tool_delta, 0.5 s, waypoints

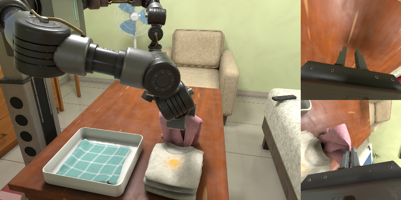R 95 354 633, 21 59 78, 15 -81 57, 4. L 19 409 1123, -2 99 -14, 99 0 -15, 24. Camera 510, 0 44 90, 100 0 0

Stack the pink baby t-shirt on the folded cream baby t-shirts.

R500431434500500501502 L500500500
